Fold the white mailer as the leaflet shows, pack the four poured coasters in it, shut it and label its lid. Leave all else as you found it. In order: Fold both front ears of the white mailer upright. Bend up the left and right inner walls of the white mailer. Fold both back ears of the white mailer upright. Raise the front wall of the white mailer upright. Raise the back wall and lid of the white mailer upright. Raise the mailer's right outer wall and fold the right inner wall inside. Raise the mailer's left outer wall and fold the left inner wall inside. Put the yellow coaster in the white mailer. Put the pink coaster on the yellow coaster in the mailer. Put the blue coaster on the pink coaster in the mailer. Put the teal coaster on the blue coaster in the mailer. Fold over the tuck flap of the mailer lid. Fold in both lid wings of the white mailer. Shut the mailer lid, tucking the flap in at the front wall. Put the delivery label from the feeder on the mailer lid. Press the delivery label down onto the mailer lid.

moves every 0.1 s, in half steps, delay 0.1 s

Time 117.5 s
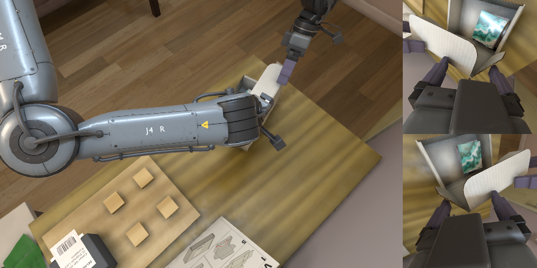C566 R531656328535584542553445564094e438579282 L553656362476584451537555575094e566565462

R476526528534512470500 L466526509461488518500
R469524529525500477500 L459526517470498514500
R463524528514488487500 L459526522483512507500
R454528528505480496500 L456530529495520502500
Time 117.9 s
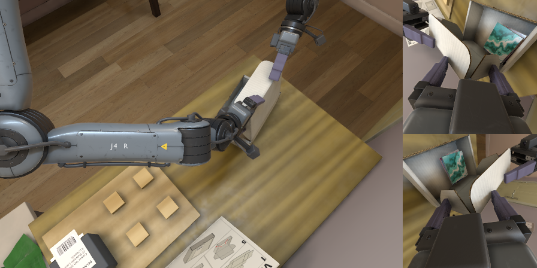C566 R526659334553562558542421546094e422585284 L545659363468562429525578557094e559575476

R448536529496478503500 L452538536504522497500e501500494
R445542528488480510500 L450544539512518495500
R448540522474490520500 L459542539528510485500
R454530514464498526500 L470532536540502476500
